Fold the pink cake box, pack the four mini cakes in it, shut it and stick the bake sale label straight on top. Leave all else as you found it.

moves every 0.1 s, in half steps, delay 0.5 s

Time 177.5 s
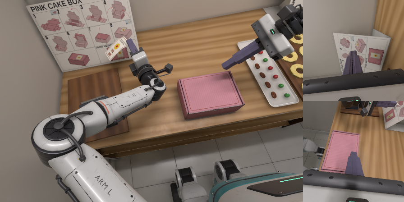C566 R556617334438578491485499599000e662562300 L468615371463508593511599495000e448571261

hold
hold
hold
hold
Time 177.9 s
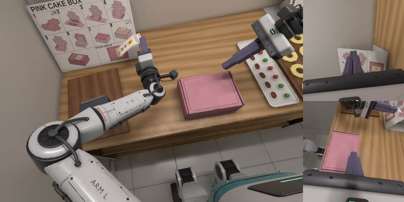C566 R556617333438578491485499599000e662561300 L480615371482507598510599495000e446574259

L498500500
hold
hold
hold
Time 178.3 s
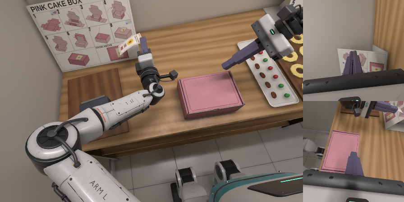C566 R556617333438578491485499599000e662561300 L480615371483507598510599495000e446574258

L535500501500516500500
L569500500502532500500
L581502499502538498500e497502496
L582506496499538496500e498500498
L582506492499538496500e496504499
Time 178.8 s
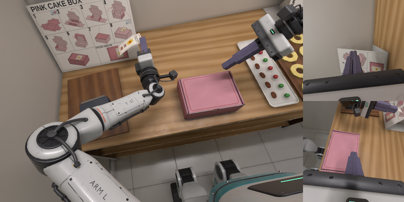C566 R556617333438578491485499599000e662561300 L480615372483507598510599495000e446574258

Re502502500 L581504486501540496500e495510495
L578504479502540498500
L575504473500538498500
L572504467499538496500
